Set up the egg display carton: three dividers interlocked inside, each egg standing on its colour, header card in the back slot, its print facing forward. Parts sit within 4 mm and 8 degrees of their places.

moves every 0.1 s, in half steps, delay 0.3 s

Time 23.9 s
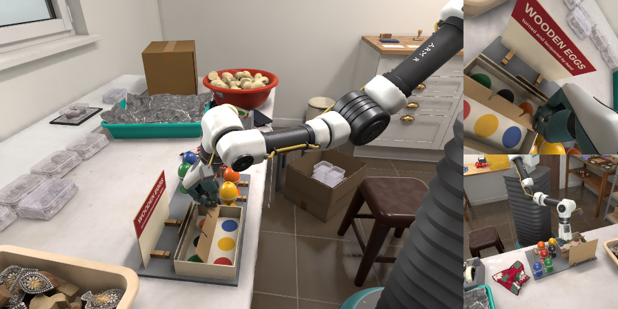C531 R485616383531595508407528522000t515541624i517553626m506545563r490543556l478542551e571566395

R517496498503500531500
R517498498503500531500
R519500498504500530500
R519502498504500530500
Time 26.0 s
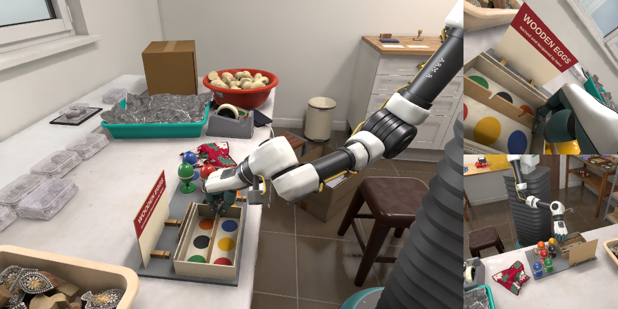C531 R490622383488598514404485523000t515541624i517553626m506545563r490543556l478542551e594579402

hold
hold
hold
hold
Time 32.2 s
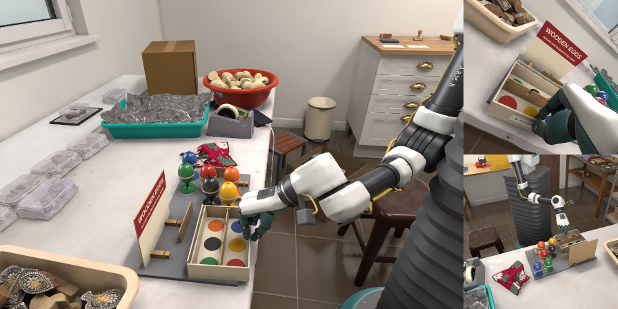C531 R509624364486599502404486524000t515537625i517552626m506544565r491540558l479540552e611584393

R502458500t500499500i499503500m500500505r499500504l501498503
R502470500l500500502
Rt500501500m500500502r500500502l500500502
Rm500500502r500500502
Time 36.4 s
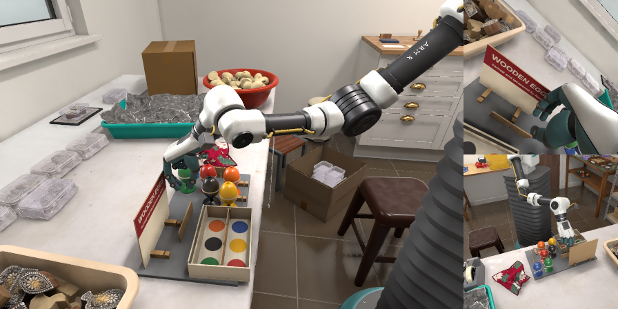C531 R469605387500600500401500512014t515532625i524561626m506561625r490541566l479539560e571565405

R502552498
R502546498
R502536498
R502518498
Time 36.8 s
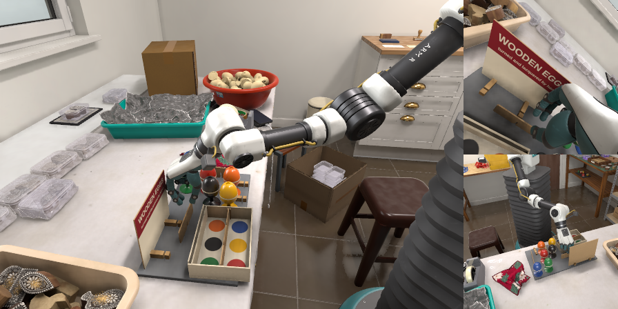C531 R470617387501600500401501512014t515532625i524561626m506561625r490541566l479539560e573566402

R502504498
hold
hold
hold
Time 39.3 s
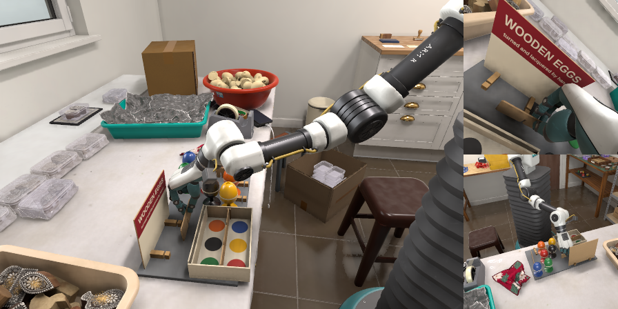C531 R469622387500600500401500512000t514541624i524553626m506554625r490540560l479540554e573567400

R523448470498452500500t503519493r500501498l500501498
R528472465498442502500
R529488463498436502500
R529498463497436503500r499501499l500501499
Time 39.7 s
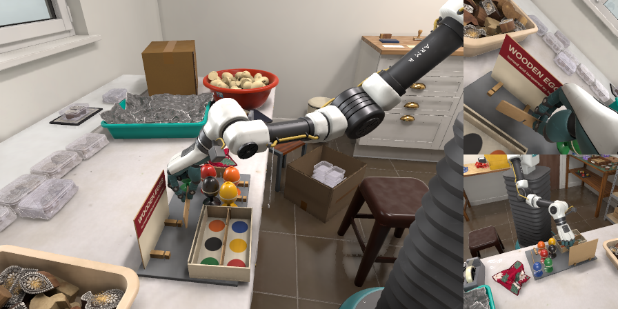C531 R471609384499600500400499498000t514541624i524553626m506554625r490540558l479540553e574567406

R529498461498436502500
R529500461498436502500
R529498461498436502500
R529498463497436503500
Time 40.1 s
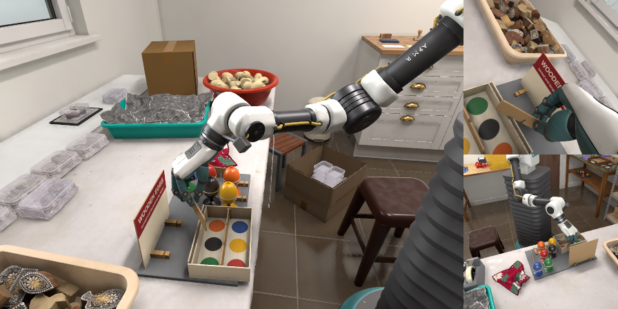C531 R476608377498600498410498457000t515541625i524553626m506554625r490542556l478541551e575567412

R529498463497436503500
R529500463498436502500
R527498461498434502500
R527498463498438502500
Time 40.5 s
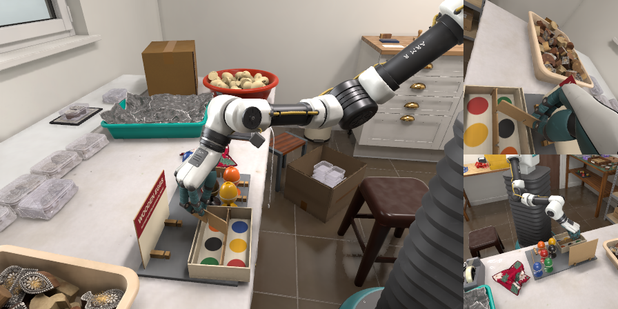C531 R482608370498600496436496423000t515541625i524553626m506554625r490542556l478542551e573565414

R526498465497444503500
R523504472498454502500
R516514483498470502500
R508516492500484500500
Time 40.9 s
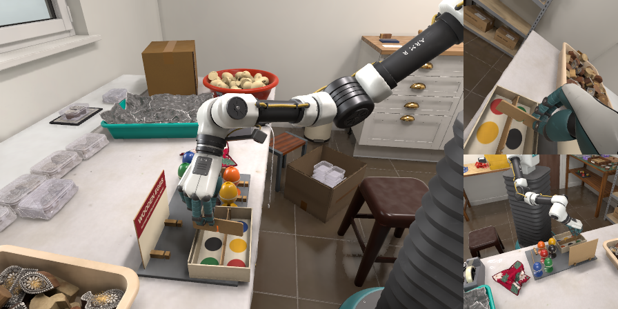C531 R486609362499600494473494404000t515541625i524553626m506554625r490542556l478542551e568562410

R505510497500494500500
hold
hold
hold
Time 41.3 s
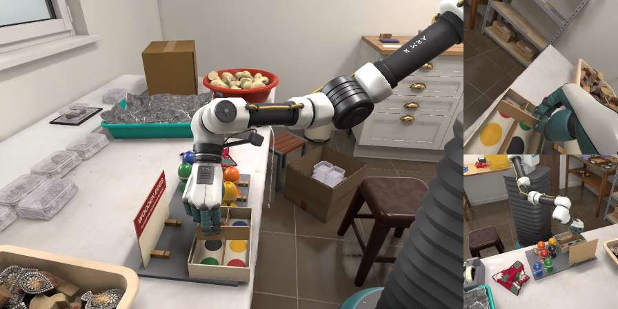C531 R489612359499600493492493401000t515541625i524553626m506554625r490542556l478542551e565560404

R503498503503510507500
R505500503501518513500
R509504504502516511500
R506504501
R504504499
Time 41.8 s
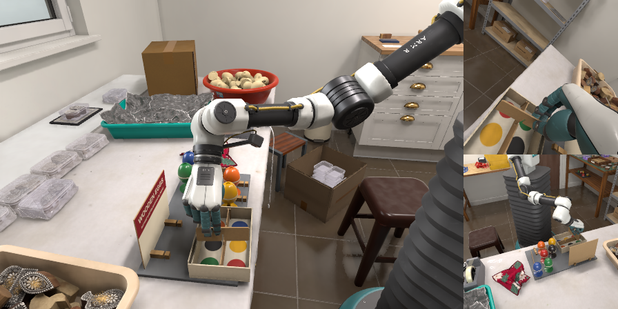C531 R488612359498600493491493401000t515541625i524553626m506554625r490542556l478542551e566560404

R507504497
R506504499500500498500
R504508501499500496500
R500512500499500494500
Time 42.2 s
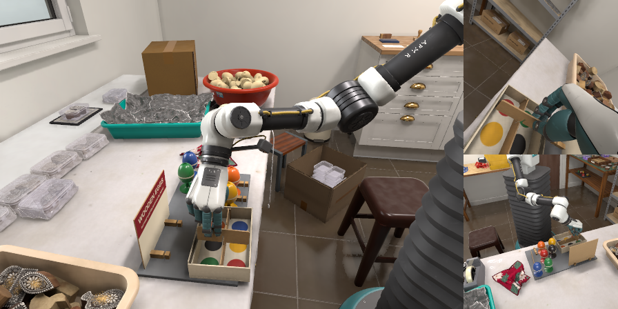C531 R489613360493600494484493402000t515541625i524553626m506554625r490542556l478542551e570564407

R498516500499500494500
R498516500
R500518500
R502514498
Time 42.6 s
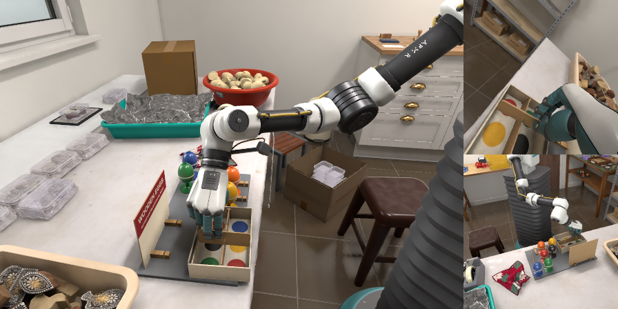C531 R489616360496600494484493402000t515541625i524553626m506554625r490542556l478542551e569563406

R504510499501500504500
R504508501501500506500
R504508501501500506500
hold
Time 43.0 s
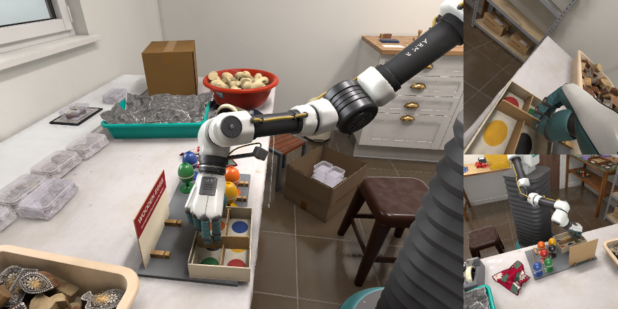C531 R489619359498600494484493402000t515541625i524553626m506555625r490542556l478542551e568562404

hold
Rt504518492m500491495r500501500
hold
hold
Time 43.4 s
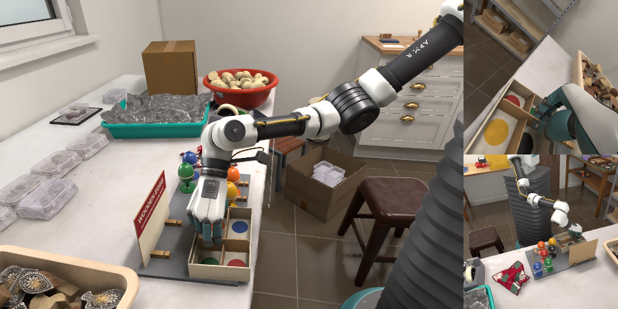C531 R489621359494600494484493402000t515542625i524553626m506555625r490542556l478542551e569563404

R504502501
R504508501500500502500
R504514499
R502516498502498502500
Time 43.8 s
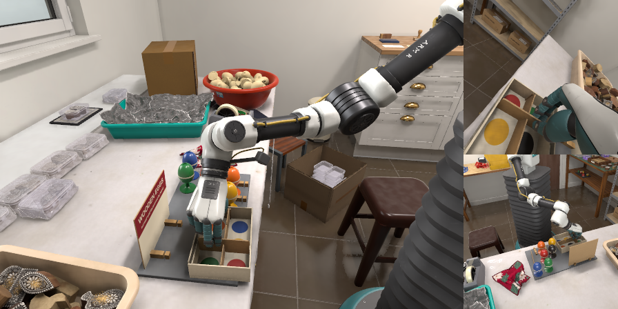C531 R489621360494600494484493402000t515541624i524553626m507554625r490543556l478542551e569563404

R502514498502498502500
R502510498
R502502500499500496500
R502496500498500489500
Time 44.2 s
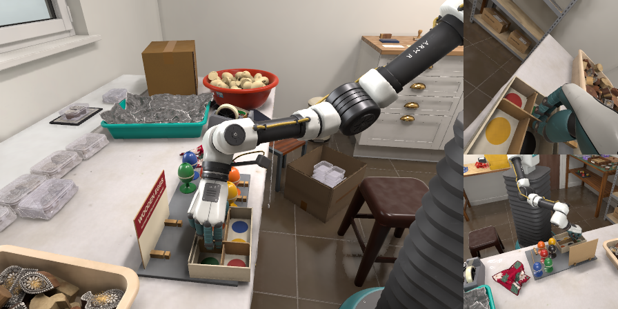C531 R489623360494600494484493402000t515541624i524553626m507554625r490543556l478542551e570564404

hold
hold
hold
hold
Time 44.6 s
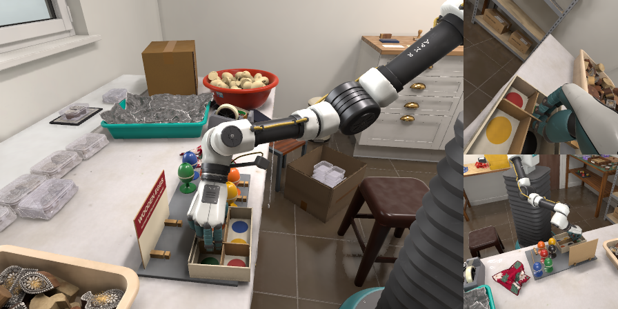C531 R489624360496600493485493401000t515541624i524553626m507554625r490543556l478542551e568562402

Rt502509497i499495498m499496498
R502494498t501500500i500499500m500499500
Rt500498500i500502500m500502500
R502490498t500496500i500504500m500504500
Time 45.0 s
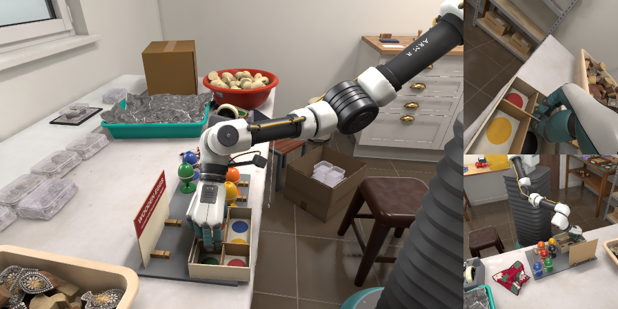C531 R489624360498600493485493401000t515541624i524553626m507554625r490543556l478542551e567562402

R504470501t500493500i500510500m500508500r500499502l500499501
R503446505i500507500r500499504l501497503
R505426515m499503500l501498505
R505418532502502500500r500499507
R505424559i500499500r500499505l500500502
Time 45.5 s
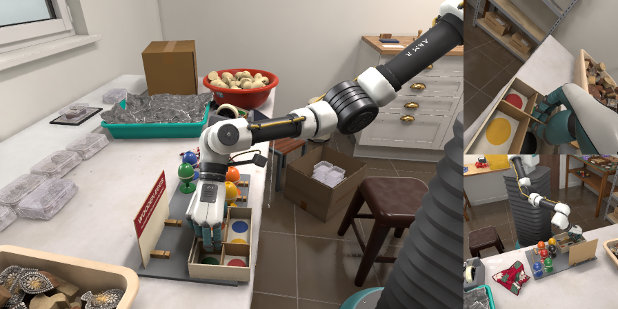C531 R489622360498600493485493401007t515536624i524558626m507559625r490542557l478542551e568562403

R508442586502502498500r500499505l500500503
R509466608r500500502
R511486617503502497500l500500503
R510496621
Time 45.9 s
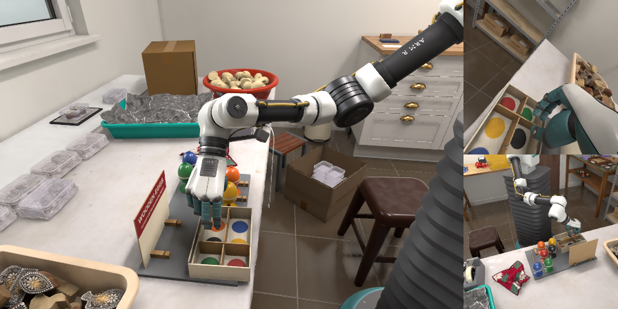C531 R489608365497600494484494402015t515532625i524562626m506562625r490541564l479539556e569561413

R510498619502502498500
R510498619502502498500l501500501
R510498621504502499500
R510498621504502499500
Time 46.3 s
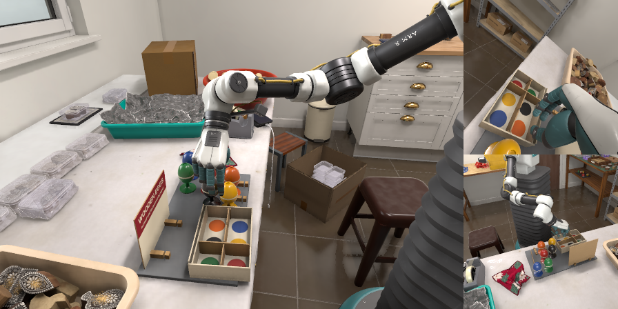C531 R491605388498600496483496402014t515532625i524561626m506562625r490541566l478539559e570554432

R510500621
R511500617502502498500
R510500603502502498500
R508510574
